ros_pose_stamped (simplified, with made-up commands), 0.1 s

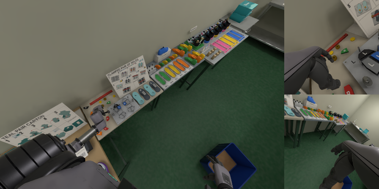R 296 -373 259, 0 0 -100, 100 0 0, 96, tips 15 -12 123, 26 105 124, 5 106 125, -16 106 122, -40 102 103. L 229 479 77, 0 0 -100, -43 -90 0, 37, tips 15 -10 124, 24 -82 125, 5 -43 74, -11 -40 66, -27 -38 59. Base. Head 32 64. Camera 213 33 957, 37 23 -90, 53 -85 0
right_pose: {position: {x: 0.2960, y: -0.3730, z: 0.2590}, orientation: {x: -0.707, y: -0.707, z: 0.000, w: 0.000}}
right_gripper: {position: 0.0960}
right_thumb: {thumb_x: 0.0150, thumb_y: -0.0120, thumb_z: 0.1231}
right_index: {index_x: 0.0259, index_y: 0.1054, index_z: 0.1244}
right_middle: {middle_x: 0.0050, middle_y: 0.1063, middle_z: 0.1253}
right_ring: {ring_x: -0.0161, ring_y: 0.1062, ring_z: 0.1217}
right_little: {little_x: -0.0397, little_y: 0.1020, little_z: 0.1032}
left_pose: {position: {x: 0.2288, y: 0.4792, z: 0.0775}, orientation: {x: 0.975, y: -0.222, z: -0.001, w: 0.001}}
left_gripper: {position: 0.0374}
left_thumb: {thumb_x: 0.0153, thumb_y: -0.0102, thumb_z: 0.1243}
left_index: {index_x: 0.0237, index_y: -0.0819, index_z: 0.1254}
left_middle: {middle_x: 0.0050, middle_y: -0.0434, middle_z: 0.0740}
left_ring: {ring_x: -0.0113, ring_y: -0.0401, ring_z: 0.0655}
left_little: {little_x: -0.0270, little_y: -0.0376, little_z: 0.0593}
base: {forward: 0.0000, left: 0.0000, turn_left: 0.000}
head: {pan: 0.557, tilt: 1.116}

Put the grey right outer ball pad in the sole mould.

right_pose: {position: {x: 0.2964, y: -0.3731, z: 0.2591}, orientation: {x: -0.707, y: -0.707, z: 0.000, w: 0.000}}
left_pose: {position: {x: 0.1886, y: 0.5003, z: 0.0504}, orientation: {x: 0.997, y: -0.080, z: -0.004, w: -0.002}}
left_gripper: {position: 0.0381}
left_thumb: {thumb_x: 0.0153, thumb_y: -0.0099, thumb_z: 0.1246}
left_index: {index_x: 0.0244, index_y: -0.0824, index_z: 0.1261}
left_middle: {middle_x: 0.0050, middle_y: -0.0434, middle_z: 0.0741}
left_ring: {ring_x: -0.0114, ring_y: -0.0401, ring_z: 0.0656}
left_little: {little_x: -0.0273, little_y: -0.0374, little_z: 0.0588}
